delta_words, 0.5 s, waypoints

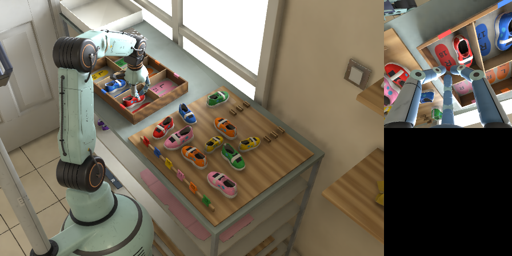R -210 1214 1393, -2 100 9, 21 -9 97, 12, tips 0 -14 147, 12 7 147, -12 7 147. Base. Camera 2144, 1 71 70, 100 -1 0

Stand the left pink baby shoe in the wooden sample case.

R right 148 near 113 tipnear 4 ccw 34 tipright 2 open 1t500500500i500500500m500500500
